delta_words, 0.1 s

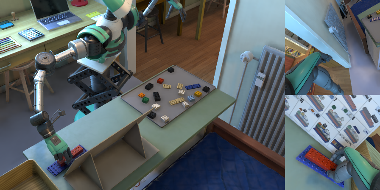R -345 1088 849, 2 100 -2, 75 -3 -66, 25, tips 14 28 124, 23 68 125, 6 68 124, -10 43 56, -22 42 50. L 245 904 1935, 0 100 0, -92 0 38, 96, tips 15 12 123, 21 -106 124, 4 -106 125, -13 -107 122, -28 -104 102. Base. Camera 1115, 1 64 77, 100 -1 0

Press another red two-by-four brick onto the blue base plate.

R left 2 down 17 away 3 tipaway 1 tipleft 1 close 15t506542479i498478492m499480492r500499500l501500500 L up 1 near 2 tipaway 0 B500500500
